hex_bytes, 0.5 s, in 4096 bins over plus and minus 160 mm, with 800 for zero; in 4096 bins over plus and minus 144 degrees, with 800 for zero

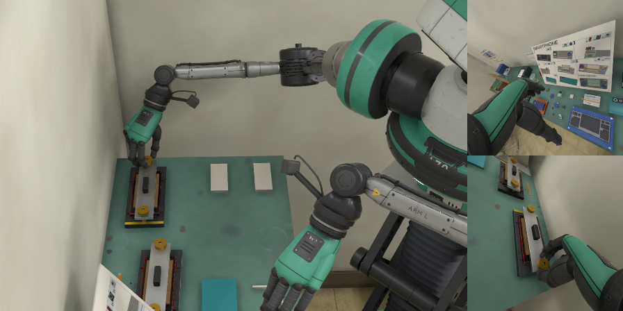R -213 1129 1242, -1 100 0, -57 0 -82, 25, tips 15 27 124, 24 67 125, 7 68 125, -10 40 61, -22 39 56. L 97 870 632, 0 100 0, 68 0 73, 96, tips 15 12 123, 21 -106 124, 4 -106 125, -13 -107 122, -28 -104 102. Base. Camera 1183, 0 67 74, 100 -1 0

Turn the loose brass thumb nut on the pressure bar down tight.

7FA8017FC7FE803910EFB80684F7DB7F57EE7F37FE7FA7ED8017FF7E17FC7FE7E3800800800800800800000800800800800800800800800800800800800800800800800800800
